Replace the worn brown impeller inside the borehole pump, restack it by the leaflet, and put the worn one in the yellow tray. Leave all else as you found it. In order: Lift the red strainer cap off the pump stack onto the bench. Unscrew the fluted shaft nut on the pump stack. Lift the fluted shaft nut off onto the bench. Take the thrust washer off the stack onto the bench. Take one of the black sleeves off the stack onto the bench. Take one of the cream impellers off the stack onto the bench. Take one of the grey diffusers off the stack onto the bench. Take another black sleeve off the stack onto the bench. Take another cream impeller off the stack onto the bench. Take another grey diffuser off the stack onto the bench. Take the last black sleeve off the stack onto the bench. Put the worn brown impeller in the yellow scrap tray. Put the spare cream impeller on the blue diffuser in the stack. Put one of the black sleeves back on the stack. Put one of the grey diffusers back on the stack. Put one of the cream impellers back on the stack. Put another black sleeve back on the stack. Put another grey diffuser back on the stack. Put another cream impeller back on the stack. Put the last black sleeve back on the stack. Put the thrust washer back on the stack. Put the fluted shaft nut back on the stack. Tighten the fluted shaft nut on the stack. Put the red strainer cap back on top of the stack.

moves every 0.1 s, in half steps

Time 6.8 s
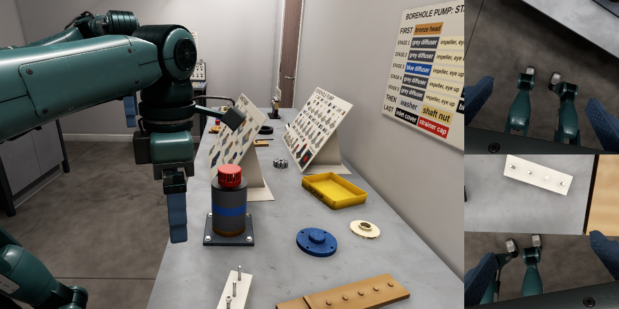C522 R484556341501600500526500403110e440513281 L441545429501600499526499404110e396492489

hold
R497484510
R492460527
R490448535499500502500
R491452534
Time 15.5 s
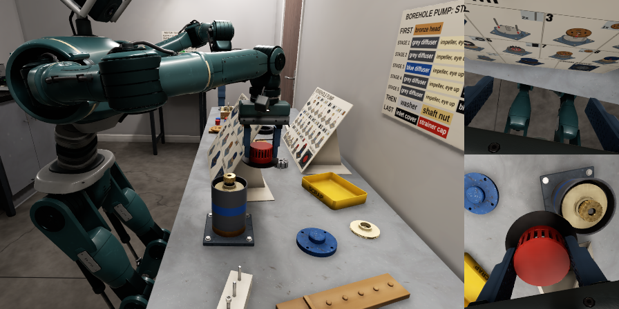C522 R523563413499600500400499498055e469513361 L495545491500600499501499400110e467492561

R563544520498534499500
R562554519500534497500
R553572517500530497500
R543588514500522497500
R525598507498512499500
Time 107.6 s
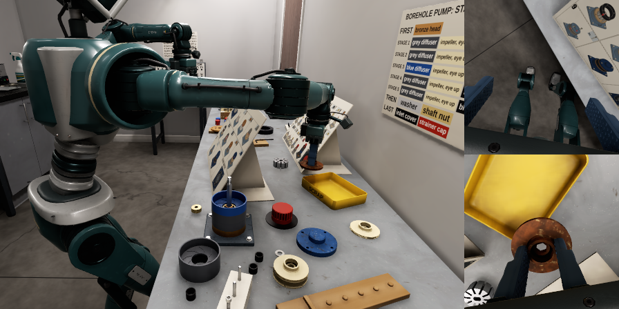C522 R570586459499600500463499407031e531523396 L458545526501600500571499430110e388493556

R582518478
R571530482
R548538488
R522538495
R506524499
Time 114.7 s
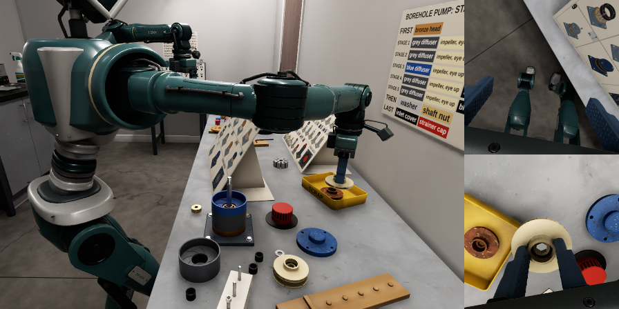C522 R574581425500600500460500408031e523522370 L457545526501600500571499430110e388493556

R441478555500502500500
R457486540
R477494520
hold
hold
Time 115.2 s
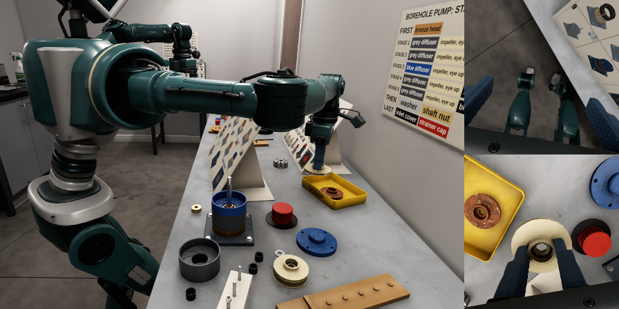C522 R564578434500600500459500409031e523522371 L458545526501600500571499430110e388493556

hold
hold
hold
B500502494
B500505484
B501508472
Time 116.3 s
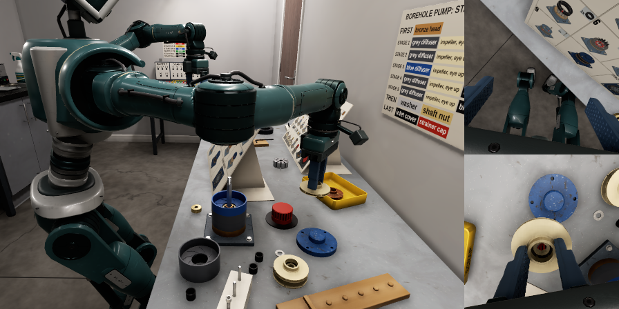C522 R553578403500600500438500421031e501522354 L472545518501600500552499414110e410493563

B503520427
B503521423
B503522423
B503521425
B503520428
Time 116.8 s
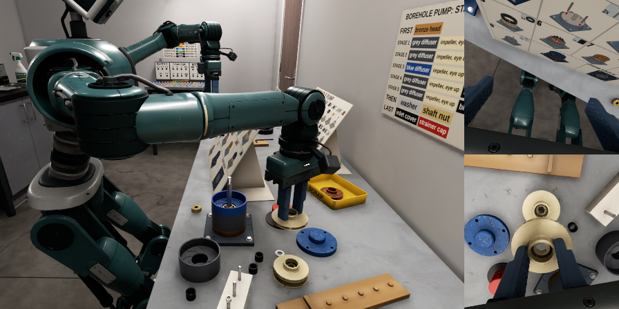C522 R531578371500600500418500442031e467522339 L486545505500600499525499403110e439493566

B502519432
B502517438
B502515447
B501512458
B500509467
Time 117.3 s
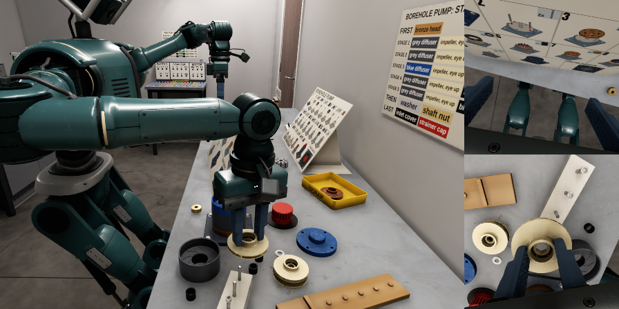C522 R510578353500600500408500460031e439522335 L494545494500600499505499400110e462493562

B500506478
B501503489
hold
hold
hold
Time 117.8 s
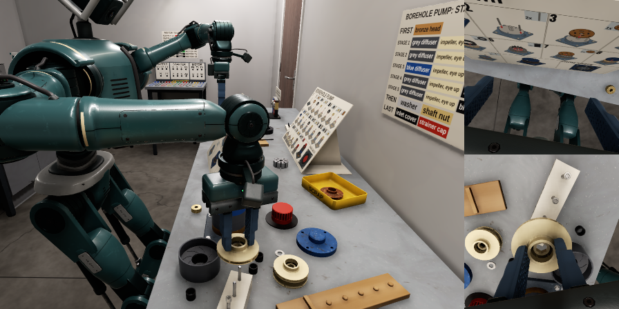C522 R507578351500600500407500463031e434522335 L495545492500600499502499400110e466493561

hold
hold
R498490524e504488501
R496478550500502500500
R495468573500504500500
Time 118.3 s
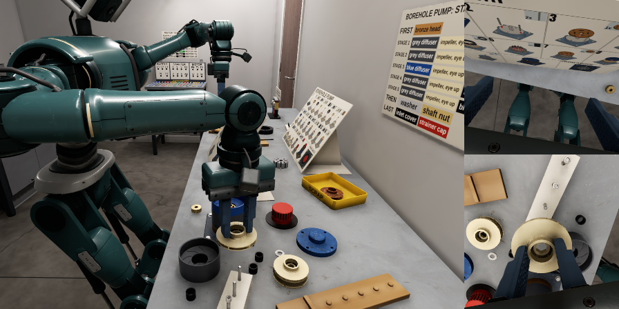C522 R506575358500600499407500464031e435520335 L495545492500600499502499400110e466492561

R492464586
R493462592500504500500
R493460592
R493460592502504501500
R493460592502504501500e542480524
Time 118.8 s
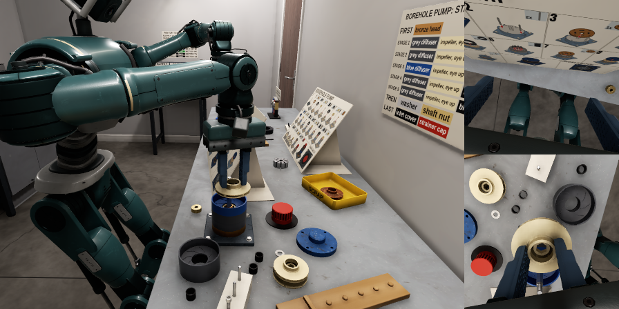C522 R505564384500600500405500468031e443518339 L495545492500600499502499400110e466492561

R493462592500504500500
R494470590500504500500
R493498582
R495528567500502500500
R497544542
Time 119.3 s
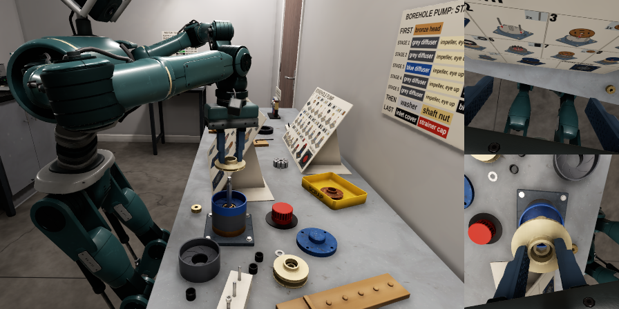C522 R503563405500600499405500470031e456515347 L495545492500600499502499400110e466492561

R499542517
R499526504
hold
hold
hold
R500506497
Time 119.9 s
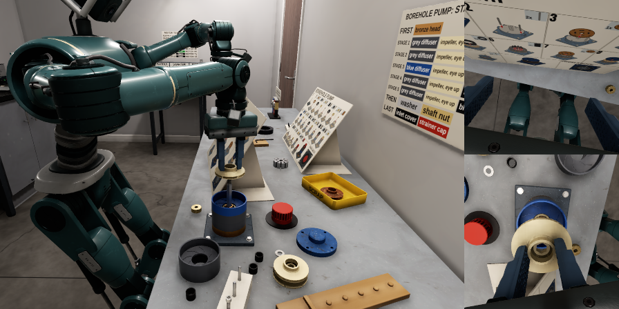C522 R503568407500600500405500470031e457517348 L495545492500600499502499400110e466492561

R498514496500498500500
R500520497
R501524498
R500524500
R498522499
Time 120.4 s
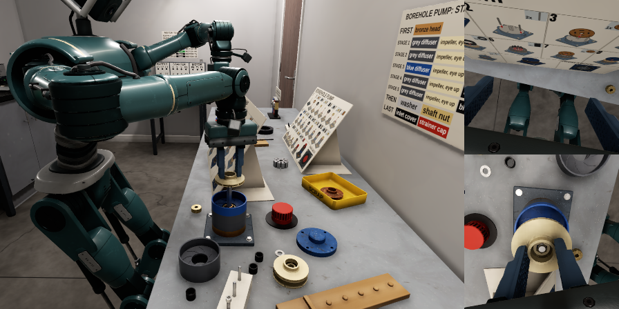C522 R503573406500600499405500469031e456519348 L495545492500600499502499400110e466492561

R500514500
hold
hold
hold
R500502500
R500504500
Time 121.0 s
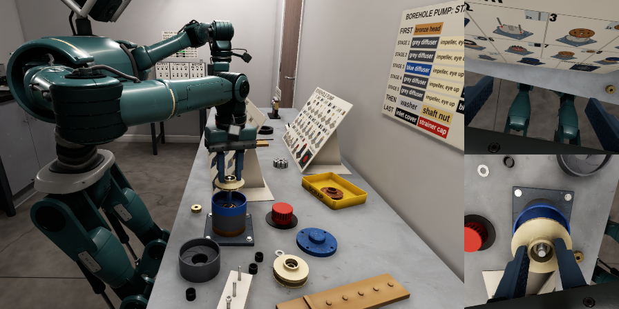C522 R503575406500600500405500469031e456520347 L495545492500600499502499400110e466492561

R500508500e498496499
R500512500
hold
hold
hold
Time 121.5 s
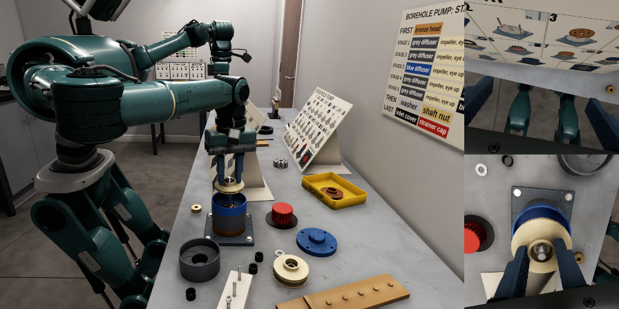C522 R503577406500600500405500469031e456520348 L495545492500600499502499400110e467492561

R500524497
R498548499
R498556499
R498552499
R498538499
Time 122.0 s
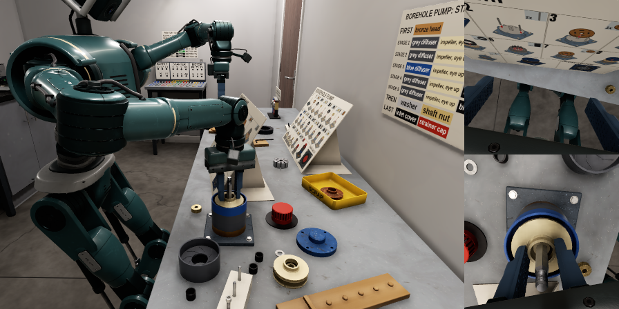C522 R503589406500600500405500469031e456524348 L495545492500600499502499400110e467492561

R500522497
hold
R498502499500500500500
hold
hold
R498502499500500500511
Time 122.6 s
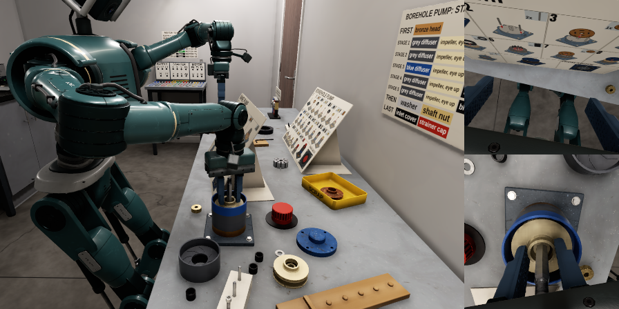C522 R503590406501600500405500469031e457525348 L495545492500600499502499400110e467492561

hold
hold
hold
R502482501
R503452500
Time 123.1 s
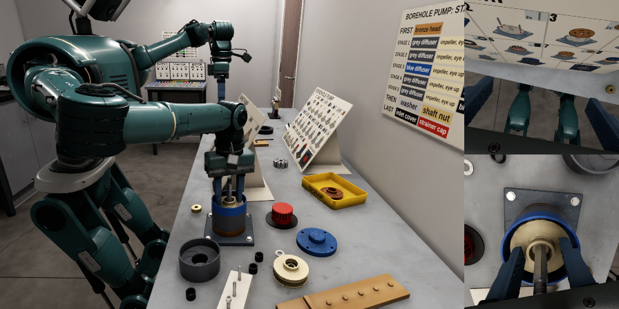C522 R503589406501600500405500469042e456525348 L495545492500600499502499400110e467492561

R500426500
R500410500
R498410490e492462494 Le498500499
R491414470500498503500
R481450447500496503486
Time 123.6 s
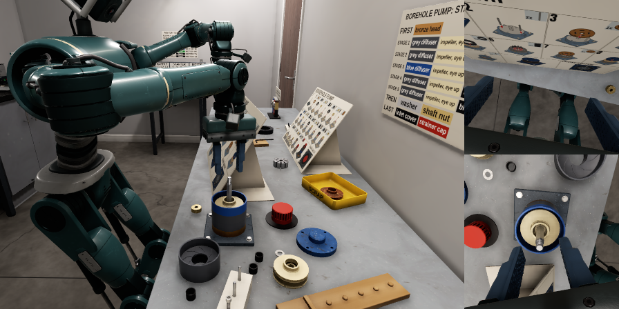C522 R502567403500600500405500469042e454516346 L495545492500600499502499400110e466492561

R476504424500496500500
R472546411500496500500
R470560407500496500500
R470560412500496500500
R469562411500496500500
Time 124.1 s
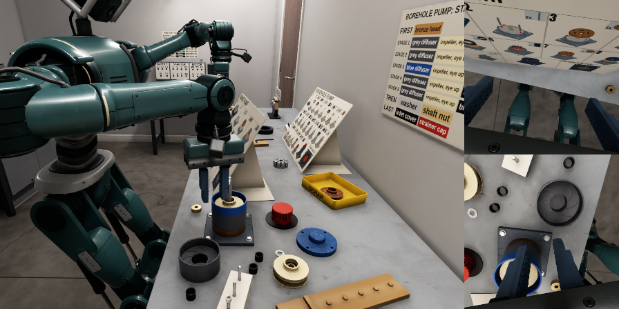C522 R494576380500600500406500465028e434520335 L495545492500600499502499400110e466492561

R470560412500496500500
R472560411499494502500
R474566420
R478576431498498499500
R483574453498498499500
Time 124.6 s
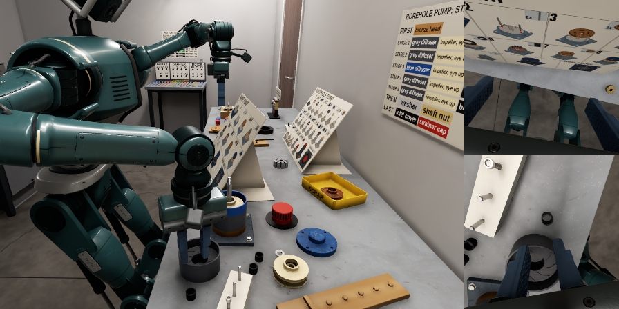C522 R487595357500600500408500461028e419523331 L495545492500600499502499400110e466492561

R492562475500498500500
R498544490
hold
hold
hold
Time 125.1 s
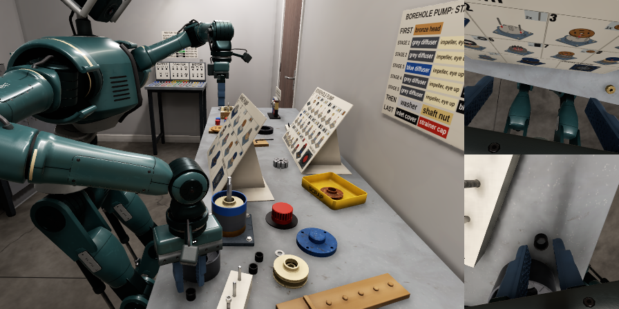C522 R486604354500600500408500460028e419524331 L495545492500600499502499400110e466492561

hold
hold
R502500501
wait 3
R499518502
R499532502
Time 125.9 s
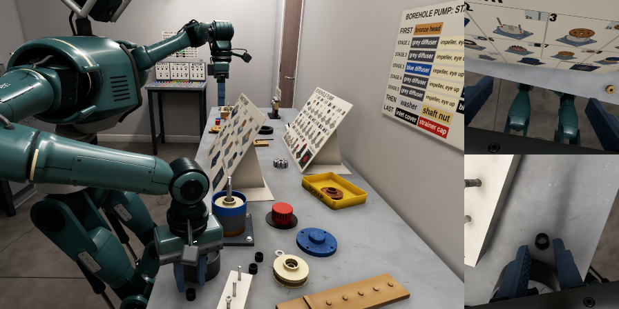C522 R486606354500600500408500461028e420524331 L495545492500600499502499400110e466492561

R500528500
R500514500
R500506500
hold
hold
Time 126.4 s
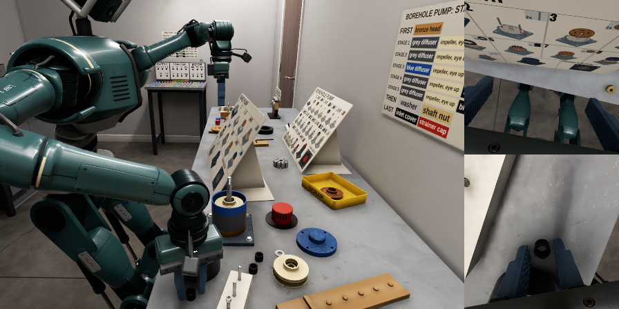C522 R486610354500600500408500461028e421525331 L495545492500600499502499400110e466492561

R500500500500500500487
hold
hold
hold
hold
R498500499500500500495
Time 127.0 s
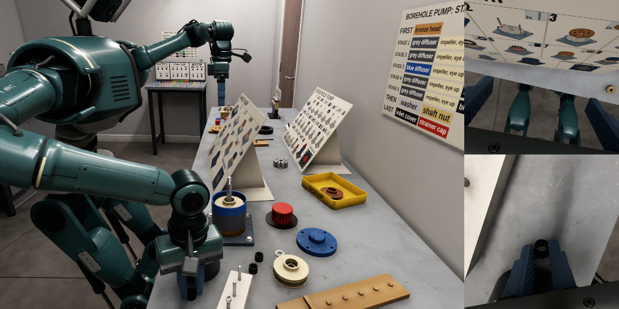C522 R486610354500600500408500461018e421525331 L495545492500600499502499400110e466492561

hold
R500500500
hold
R500498500
R500488500
R502472501
R502440504
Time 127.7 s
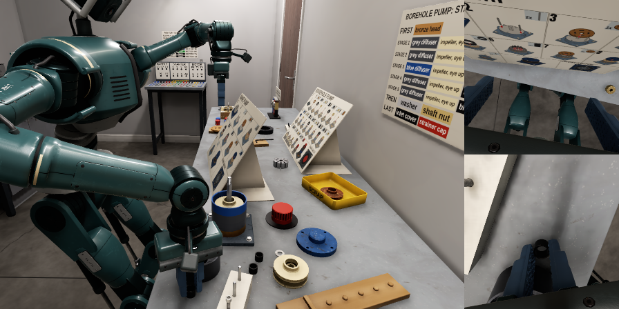C522 R486607354500600500408500461018e420524331 L495545492500600499502499400110e466492561

R504414511
R511408532
R519412553
R525426574e545490508 Le499500502
R528444587
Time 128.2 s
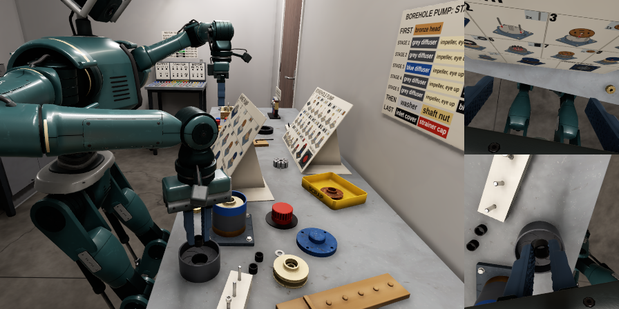C522 R489584365500600500408500461018e423522332 L495545492500600499502499400110e466492561

R531450592
R530454593
R530454593
R529452595
R530454593
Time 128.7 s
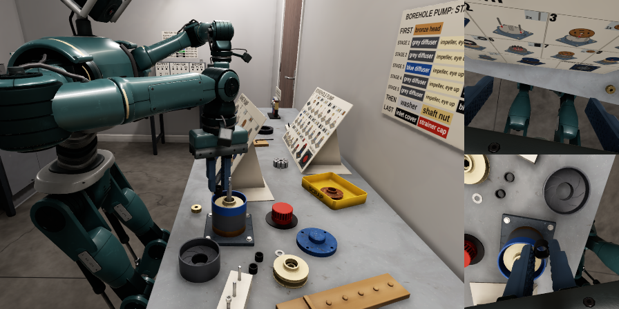C522 R498570391500600500408500461018e444519339 L495545492500600499502499400110e466492561

R531460589e575474550
R523486567e551484536
R513512538
R505518517
hold
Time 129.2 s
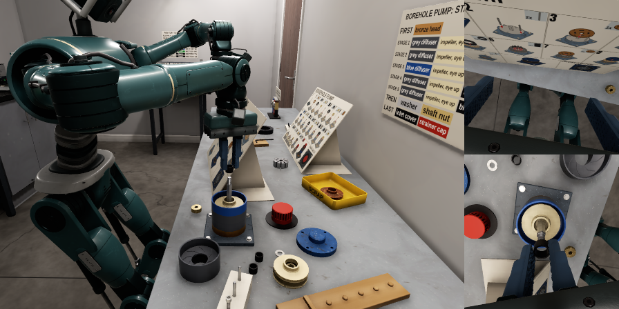C522 R503567406500600500408500461018e456516348 L495545492500600499502499400110e466491561

hold
hold
hold
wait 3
R498508499
R500516497
